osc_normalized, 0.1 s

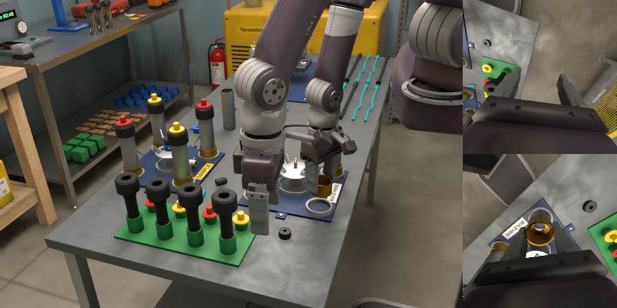R 281 137 87, 0 0 -100, 47 88 0, 52. L 305 472 230, 0 0 -100, -11 99 0, 74. Base. Camera 102 1049 681, 36 -80 -48, -92 -38 -6

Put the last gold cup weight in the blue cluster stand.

[0.004, 0.001, -0.062, 0.000, 0.000, 0.000, 0.03, 0.000, 0.000, 0.000, 0.000, 0.000, 0.000, -0.58, 0.000, 0.000, 0.000]
